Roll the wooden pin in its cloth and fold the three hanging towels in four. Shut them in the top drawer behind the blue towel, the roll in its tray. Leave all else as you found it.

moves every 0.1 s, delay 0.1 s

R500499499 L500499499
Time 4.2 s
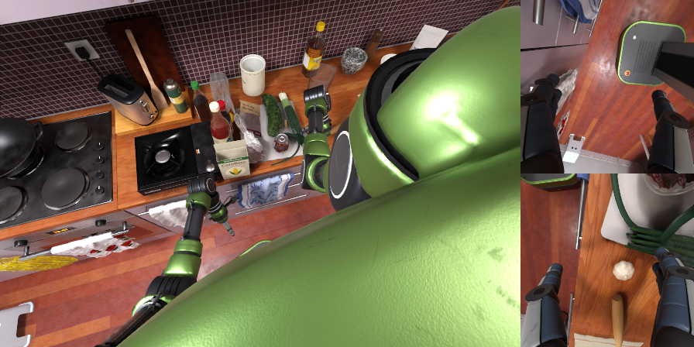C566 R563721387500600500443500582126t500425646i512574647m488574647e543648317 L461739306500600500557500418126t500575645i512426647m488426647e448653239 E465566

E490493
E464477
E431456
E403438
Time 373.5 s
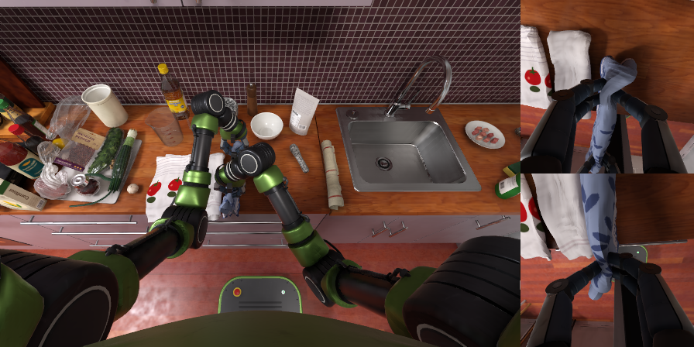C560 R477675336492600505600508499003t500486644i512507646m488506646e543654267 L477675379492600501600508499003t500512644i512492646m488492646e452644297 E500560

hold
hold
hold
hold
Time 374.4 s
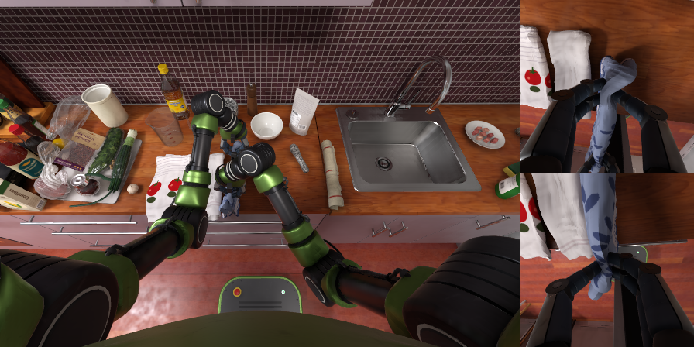C560 R477675336492600505600508499003t500486644i512507646m488506646e543654267 L477675379492600501600508499003t500512644i512492646m488492646e452644297 E500560

R502503499501499503500 L502503500500500502500
R505507499501499506500 L505507500500500505500
R508513499500499510500 L509512500501500510500
R512517499500500513500 L513515500501500513500
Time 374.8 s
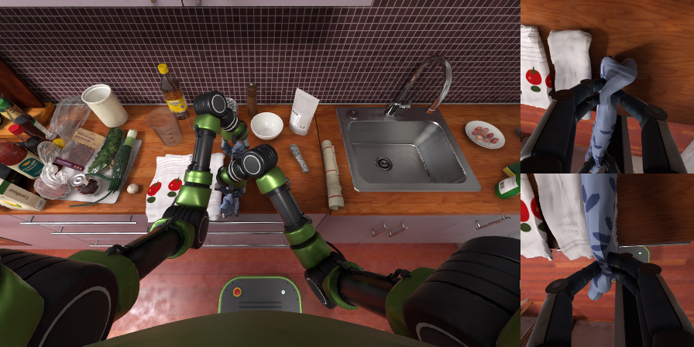C560 R478676336488599505599512500003t500486644i512506646m488506646e545655266 L478676379489599501599511499003t500512644i512492646m488491646e453644296 E500560

R516518500500500514500 L516517499501500514500
R520518499501499514500 L520516499501500514500
R525515499501499513500 L524514499500500512500
R528513499500499511500 L527511499500500511500
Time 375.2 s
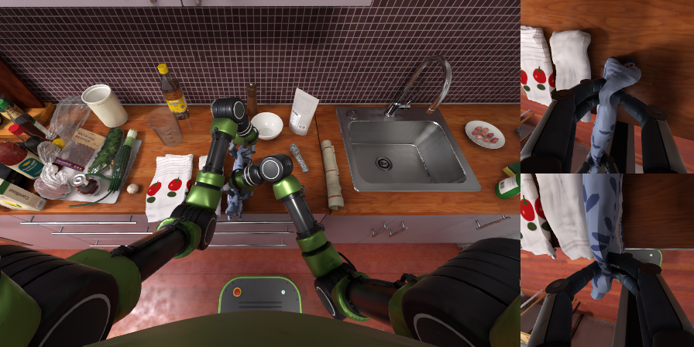C560 R482682336473596505596527501003t500486644i512506646m488506646e550656259 L483682379473596502596527499003t500512644i512491646m488491646e457644296 E500560

R530511499500500511500 L529510500500500510500
R530511499500500510500 L529510499501500510500t500477488
R529513499500500510500 L528512499501500510500
R527516499500499509500 L527515499501500509500
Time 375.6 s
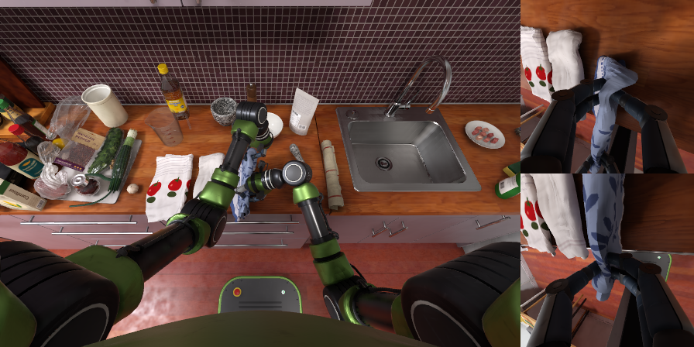C560 R492686336460591505592540501003t500486644i512506645m488506645e554657251 L493687379460592502592540499003t500511644i512491646m488491646e466641299 E500560

R526518499500499509500 L525517500500500509500
R524519499500499509500 L524519499500500509500
R523521499501500509500 L523519499500500508500
R522522498500500507500 L522521499501500507500
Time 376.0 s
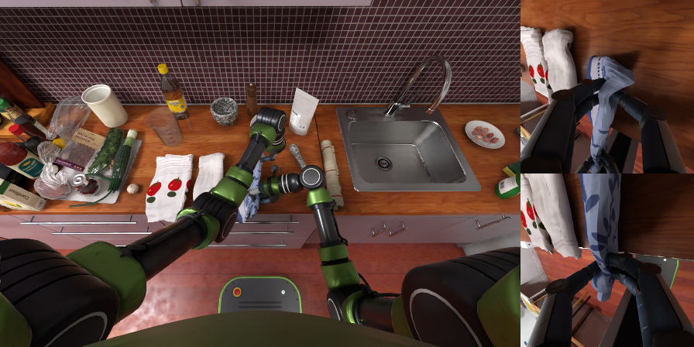C560 R500692336451587505587549502002t500486645i512506645m488506645e555657249 L500692379451587502587549500003t500511644i512491647m488491646e471638301 E500560

R520523498500500505500 L519522499
R518523499 L518523499
R516524499 L516524500
R515524499 L516523500
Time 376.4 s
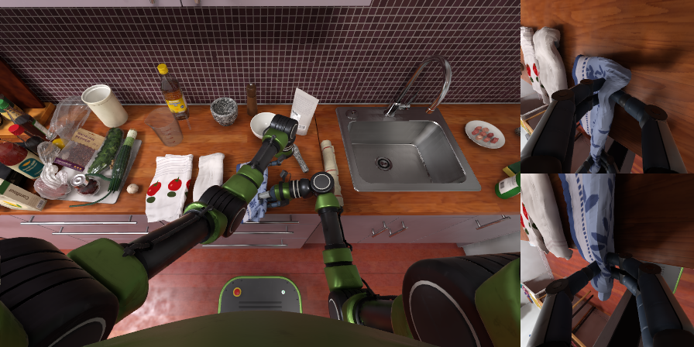C560 R506700336446584505584554502002t500486645i512506645m488505645e555657247 L507700379447585502585553500003t500511644i512491647m488491646e476634303 E500560

R513521499 L513520499
R510516499 L510515499
R506510499 L506509499
hold
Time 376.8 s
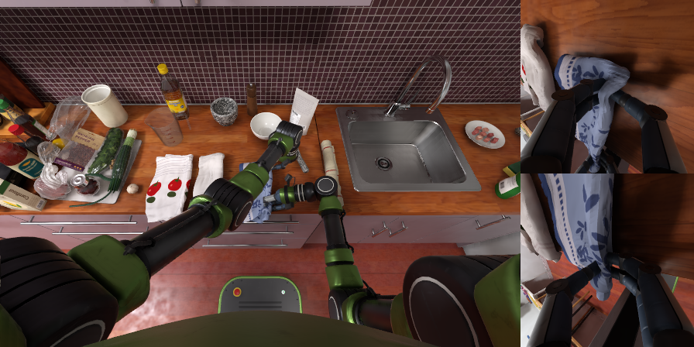C560 R510706336446584505584554502002t500486645i512506645m488505645e555657248 L511706379447585502585553500003t500511644i512491647m488491646e480629306 E500560

L500501499
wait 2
Rt500522489i500485493m500485493 Lt500481490i500518491m500517492
R500499499t500509495i500498497m500498497 L500499499t500493496i500505496m500505496
R502499498t500494500i500513501m500513501 L501499499501500500500t500508501i500491500m500491500
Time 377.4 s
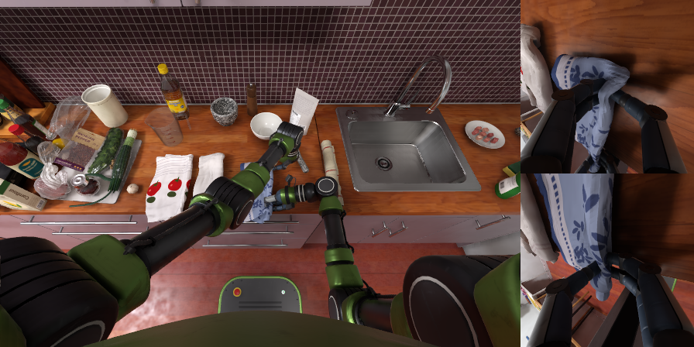C560 R511707336447584505585553502003t500486645i512506645m488506645e555657248 L512707379447585503585553500003t500511644i512491647m488491646e481629307 E500560

R503498498t500489501i500517501m500518501 L503498499t500513502i500486500m500487500
R505497499t500488501i500517501m500517501 L505498499t500514502i500486500m500486500
R508497499t500492501i500510501m500510501 L507497498501500500500i500491500m500491500
R511496499t500498500i500503500m500503500 L510496499502500500500t500503500i500497500m500497500
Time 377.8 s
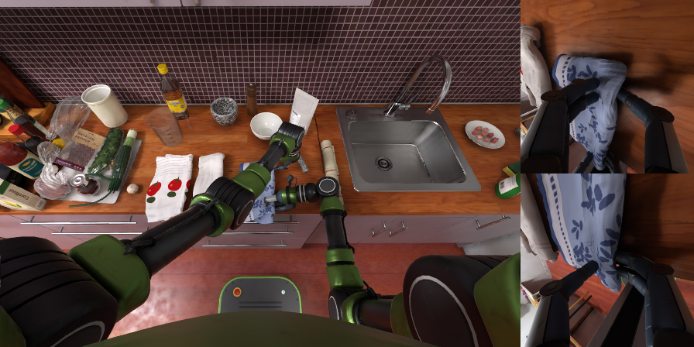C560 R512707336446584505584554502027t500477645i512521646m488521646e555657248 L513707379447585503585553500026t500522645i512479646m488479646e482628306 E500560

R513495499 L512495499
R514494499t500501500i500499500m500499500 L514493499t500496499i500502500m500502500
R514492499 L515491498501500500500t500491498i500506499m500506499
R515487499 L515486497502500500500t500498500i500501500m500501500
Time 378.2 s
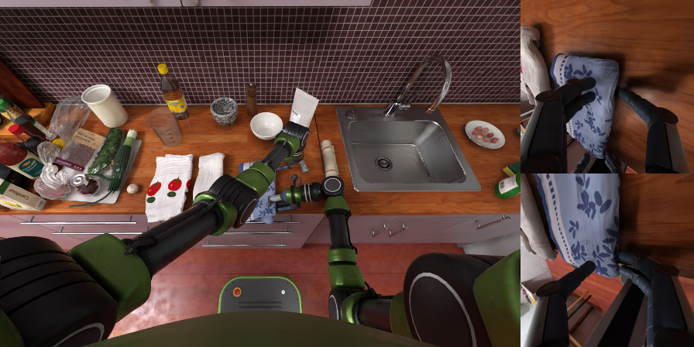C560 R516706336446584505584554502033t500475645i512525646m488525646e555657248 L517706379447585505585553501031t500525645i512476646m488476646e484626307 E500560

R514482497 L514482496t500503501m500499501
R511476495 L511476495i500498501
R507473494 L507473494501500500500
R504479495 L503478495
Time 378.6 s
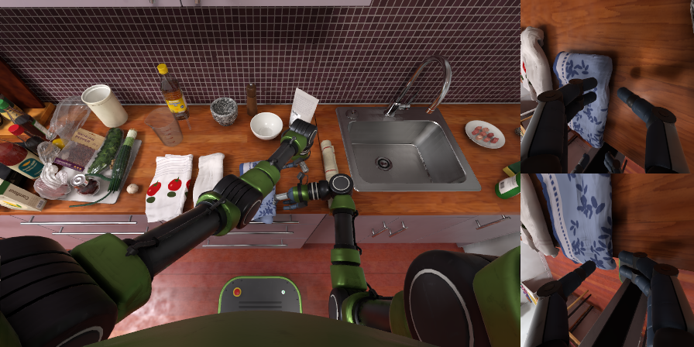C560 R521700335446584505584554502032t500475645i512524647m488524646e555657247 L522700378447584506585553502029t500524645i512477646m488477647e486626306 E500560

L500488496
hold
hold
hold
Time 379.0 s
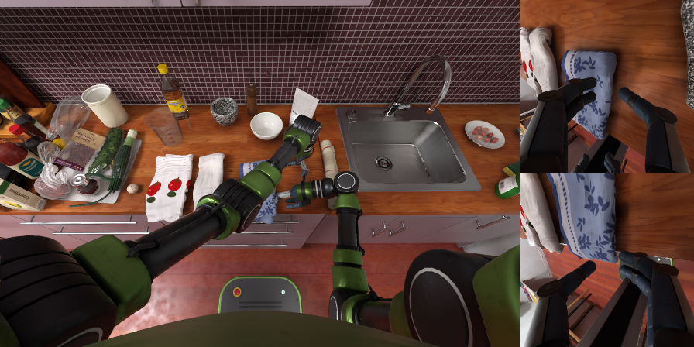C560 R523695334446584505584554502032t500475645i512524647m488524646e555657246 L523695377447584507585553502030t500525645i512477647m488477647e486628304 E500560

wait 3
R498499499
L498499499
R498499499
hold
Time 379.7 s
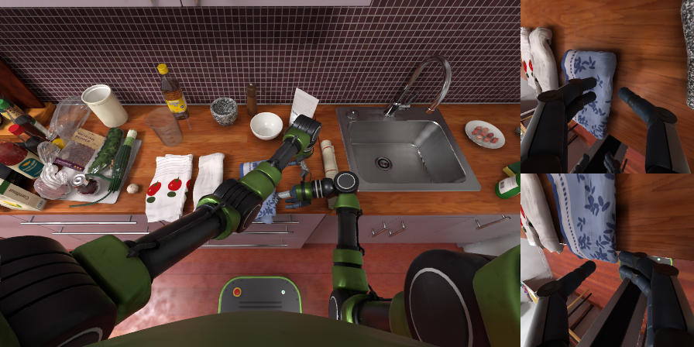C560 R522695334446584505584554502032t500475645i512524647m488524646e555657246 L523695377447584507585553502030t500525645i512477647m488477647e486628304 E500560

hold
R505497502500500498500t500495500i500504500m500505500 L494495496502503501500t500504500i500496500m500496500
R512493506500500496500t500487500i500513500m500513500 L488490492503506503500t500507500i500493500m500493500
R521488512500501493500t500483500i500517500m500517500 L479484487505511506500
R528485517499501490500 L472479484507514508500
